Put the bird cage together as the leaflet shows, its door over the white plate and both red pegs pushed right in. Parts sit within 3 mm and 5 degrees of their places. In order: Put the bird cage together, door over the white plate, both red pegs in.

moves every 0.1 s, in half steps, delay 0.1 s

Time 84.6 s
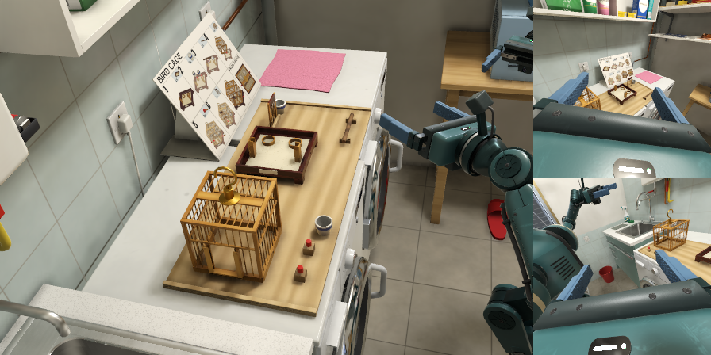C541 R622674525433507427426502568110e691734545 L548638446449506586585519549110e584661329

hold
B501498501
B505495503
B511489506
B517483510
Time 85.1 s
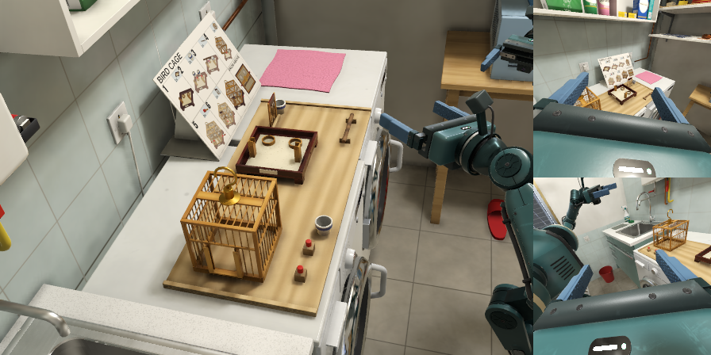C541 R621674526433507426426502567110e691734546 L547638447449506586585519549110e584661330

B521477513
B525473516
B529470518
B533467520
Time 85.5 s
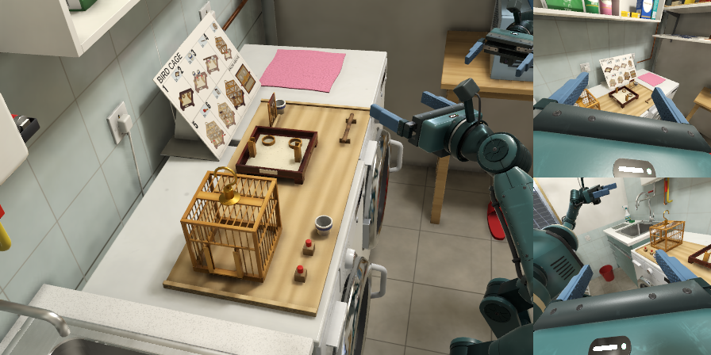C541 R614674538436507424423502564110e684734559 L544638455445506584583519553110e585661339

B535465521
B536463522
B536463522
B536463521
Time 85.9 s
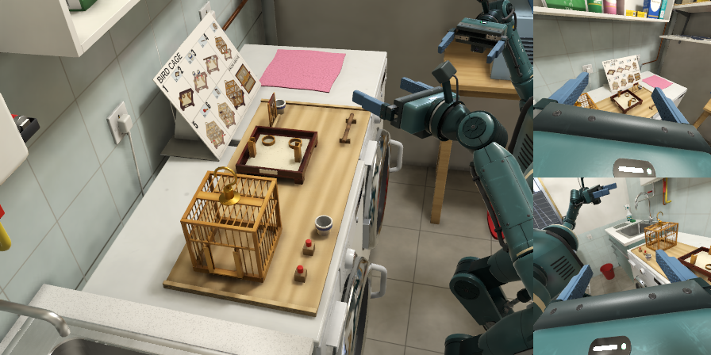C541 R603674555441507420420502559110e671734579 L537638468440506580579519558110e586661354

B534465521
B532467520
B529470518
B526473515
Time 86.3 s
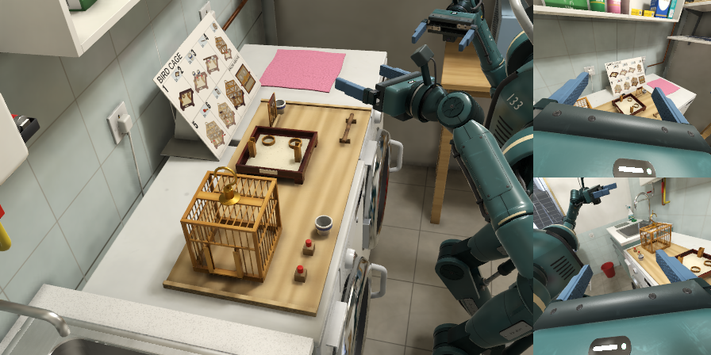C541 R590674570446507416416502555110e657734599 L530638480436506576576519562110e586661369

B521478513
B516483510
B510489507
B505495503
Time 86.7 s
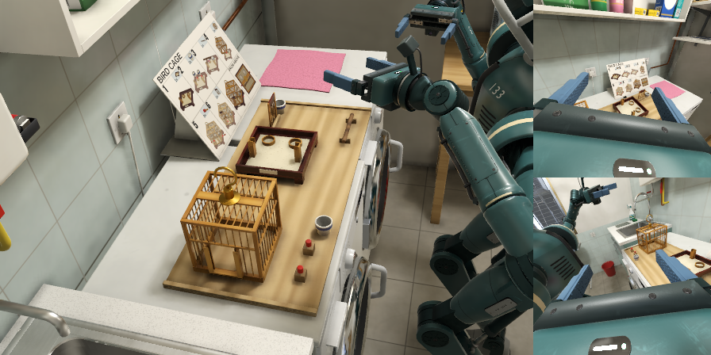C541 R583674579448507415414502552110e647734612 L526638487433506574574519565110e585661379

hold
hold
hold
hold
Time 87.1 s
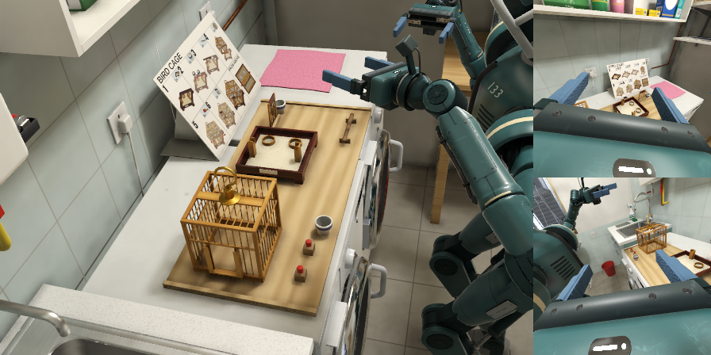C541 R582674580449507414414502551110e646734614 L525638487433506574573519565110e585661380

hold
hold
R486506492501506496460 L494514500497498495460
R467514483505512491460 L485532502494494490460
R453522476506518487460 L474562503493490481460
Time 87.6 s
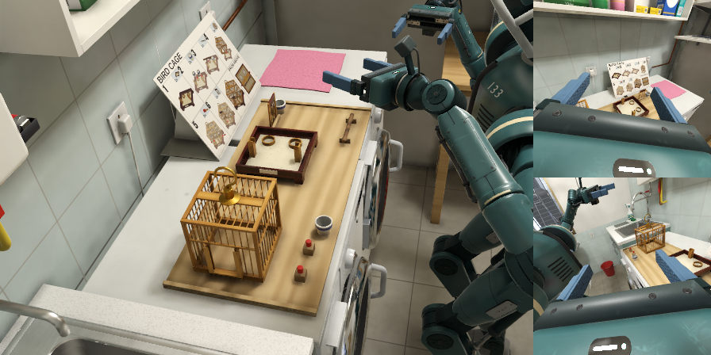C541 R580674579447509416416503554105e646734614 L524640487432509573573519566101e585661381

R443528472506522485460 L468584502489486474463
R431534466507526481460 L466600501485484471500
R423536462510530480460 L471608500484484469500
R420538461510532478460e476464535 L478612498484484467500
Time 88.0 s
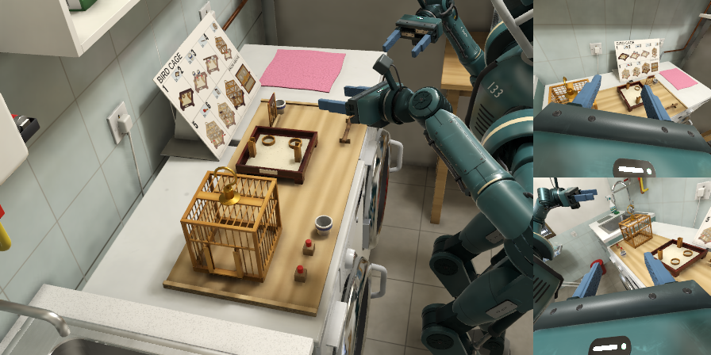C541 R567680573436520426426510567069e647731617 L518657488429527565569512571065e584654383

R420538461510532478466 L484614498484482467500
R420538461508532479500 L490614497484482469500
R421540462508532479500e418474510 L493614496484482469500
R422540460510532478500e395486489 L497614495484482467500
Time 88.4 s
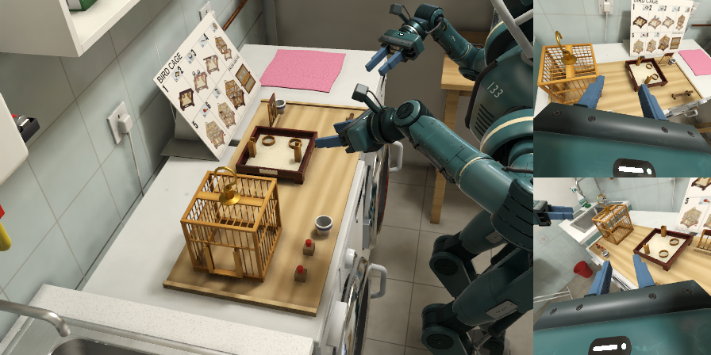C541 R553687566427533441442515580037e639723624 L515678488430548553563506577060e580644389

R422538460510532478500e383492472 L499614496484482467500
R421538462510532478500e383494457 L502614494484484467500
R423540462510532478500 L502614494486484469500
R424538460510532478500 L499608496487486472500
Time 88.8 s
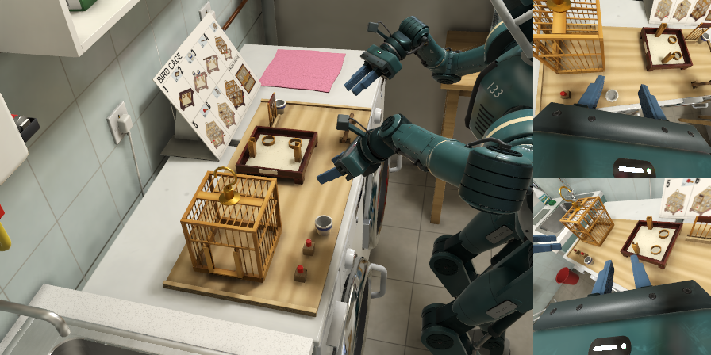C541 R534696557422550463466516593030e616721619 L515705487440571537553501585060e569636399

R424538460510532478500 L498598499488488476500
R424538460508532477500 L496574501492492483500
R426538461508532477500 L493548502496496491500
R428538459510532478500e421454441 L496522501
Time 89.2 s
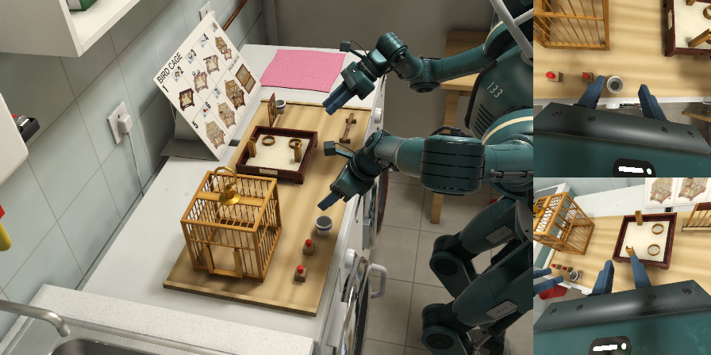C541 R518704549425564483490514598030e596719606 L514724487449582527546500589060e557637410

R428536459510532478500e425428456
R428536461510532478500e429414455
R430538462510530478500e434414444
R432542467508528479500e445424437
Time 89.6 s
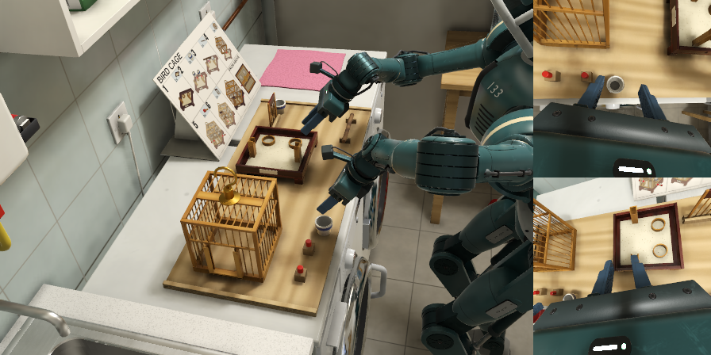C541 R505711542433574502511508599030e580706595 L514725487449582526546500589060e555638411

R441546473507526483500e459448432
R460542487505518489500
R478536496502510494500
R491520502
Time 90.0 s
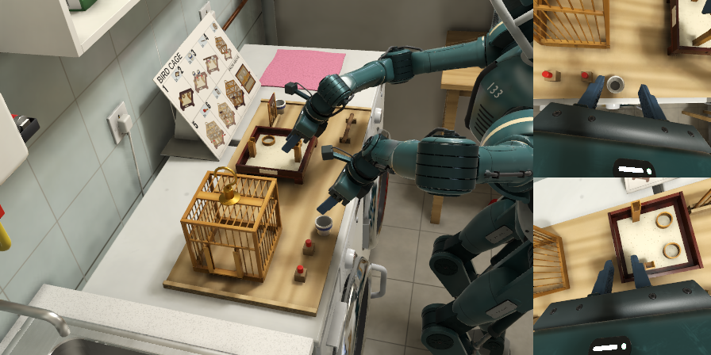C541 R493721537445582517530500595030e571695583 L514725487449582527546500589060e555638411

hold
hold
R499514496500498500500 L499514498500498500500
R497532489 L495530496
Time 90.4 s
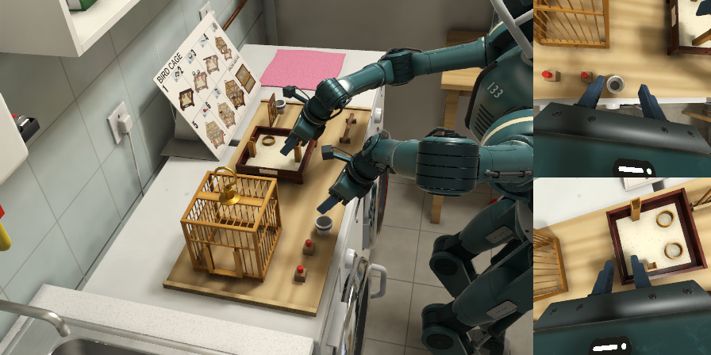C541 R492723537445582517530500595030e571696582 L514725487449582527546500589060e555638411

R492550483500496500500 L493550494502496501500
R489558480502496501500 L492560492502496501500
R489556489502496501500 L491558493
R489546495e502508494 L490546499
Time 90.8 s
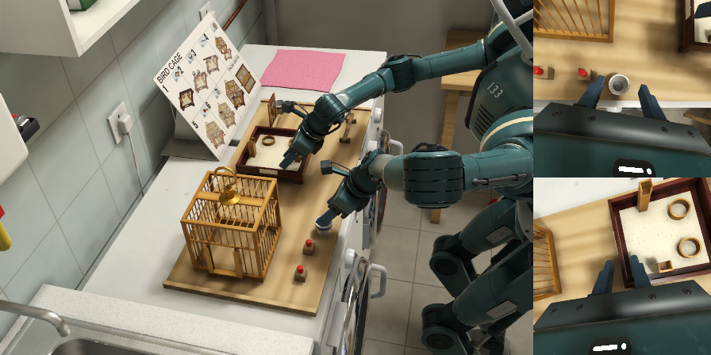C541 R490733534445582517528499596030e571699580 L513736485448582526544499590060e551645412

R491536504e501500502 L493534504
R493526504e499496502 L495528505
R495516503 L497516503
L498506501
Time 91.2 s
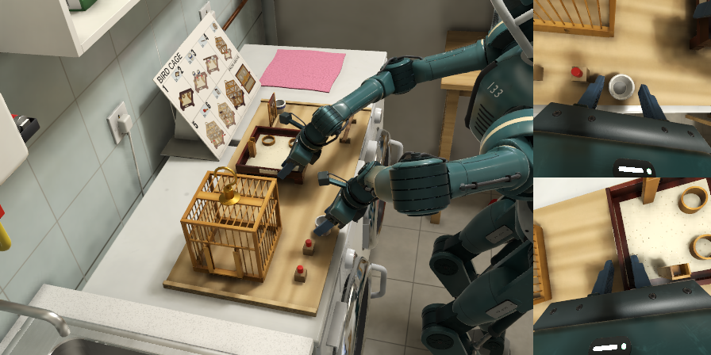C541 R489740534445582516527500596030e571700579 L511743486448582526544499590060e547650414

hold
hold
hold
R500500500500500500470
hold
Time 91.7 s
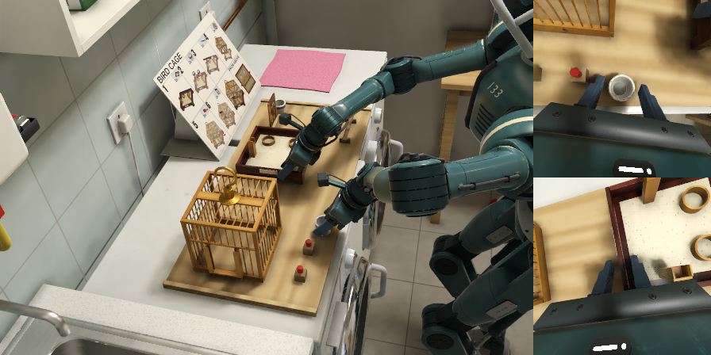C541 R488740534444582516527500596030e571700579 L511743486448582526544499590060e547651414

hold
hold
hold
hold
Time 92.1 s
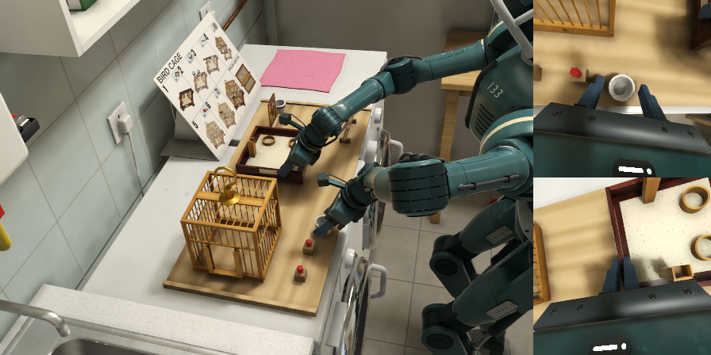C541 R488740534444582516527500596008e571700579 L511743486448582526544499590060e547651414

hold
R502498499500498500500
R506498500500494500500
R511498499500486500500
R517496499500478500500
R523496498500472500500
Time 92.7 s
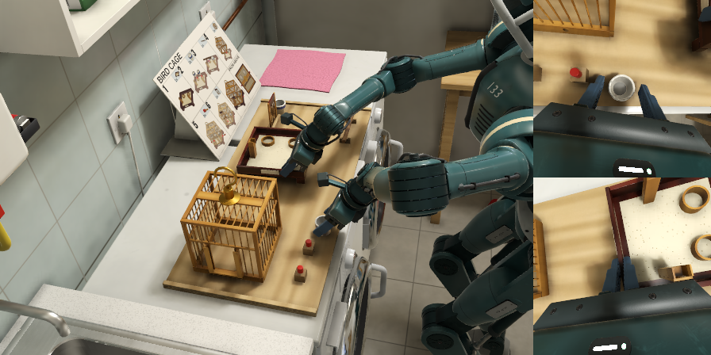C541 R490740534444582513521500598008e572701581 L511743486448582526544499590060e547651414

R528496497500468500500
R529498500500464500500
R529498502500462500500
R529498506500462500500
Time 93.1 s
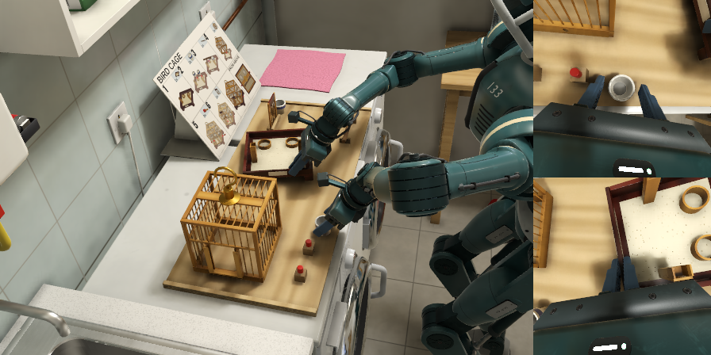C541 R496740534442582499498500600008e576702590 L511743486448582526544499590060e547651414

R528498510500462500500
R525498513500462500500
R525498515500462500500
R524498517500462500500
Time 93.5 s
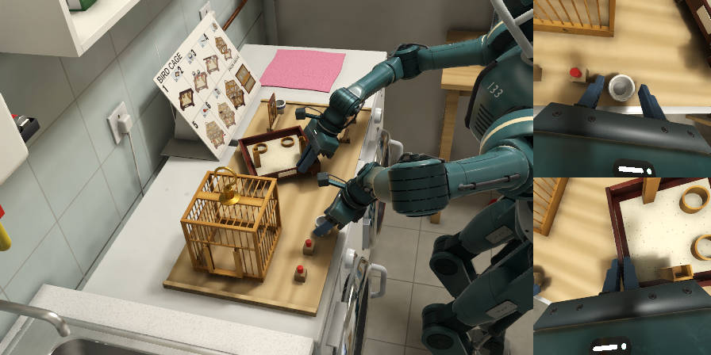C541 R501740535444582485474500596008e581702600 L511743486448582526544499590060e547651414

R523498521500462500500
R521498522500462500500
R520498524502462501500
R518498526502460501500
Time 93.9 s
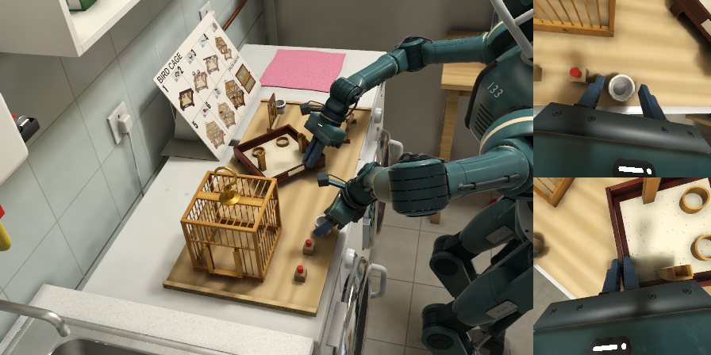C541 R506740540452582468446500584008e586702609 L511743486448582526544499590060e547651414

R515498529500460500500
R512498532500462500500
R512500532502462501500
R510500530502462501500
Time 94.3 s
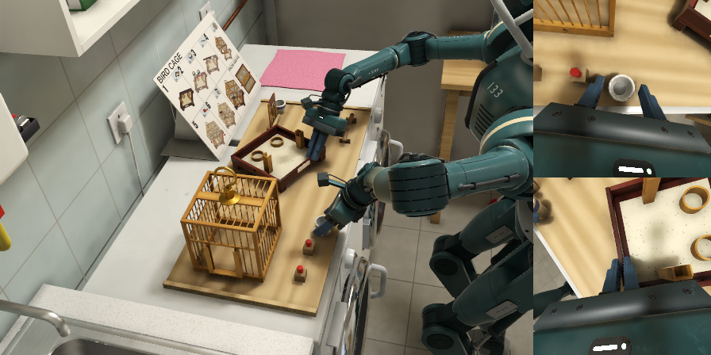C541 R509740546462582456424500565008e590700614 L511743486448582526544499590060e547651414

R508500531502462501500
R506500531502464501500
R504500530500466500500
R501500525500470500500
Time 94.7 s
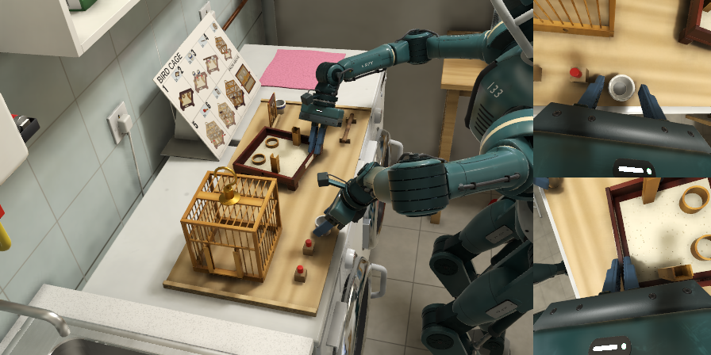C541 R511740552475582448410500543008e592700615 L511743486448582526544499590060e547651414

R501502519502476501500
R499502512502484501500
R500502508500490500500
R501500504
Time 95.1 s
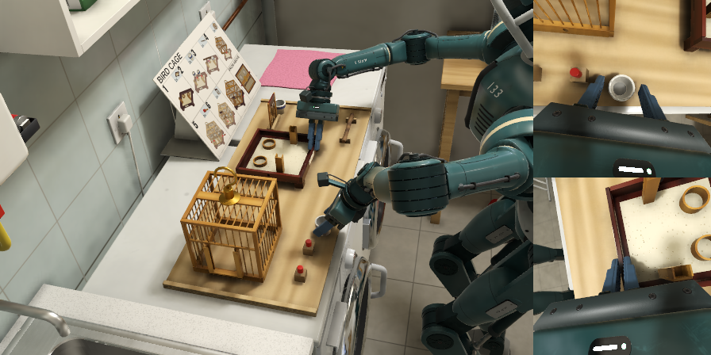C541 R511740556483582445404499529008e590700614 L511743486448582526544499590060e547651414

hold
hold
R500500500500498500516 L500500500500500500478
hold
hold
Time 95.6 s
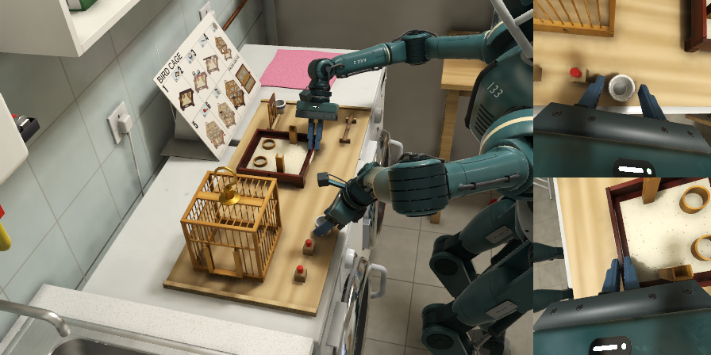C541 R511740556484582444404499528013e590700614 L511743486448582526544499590055e547651414

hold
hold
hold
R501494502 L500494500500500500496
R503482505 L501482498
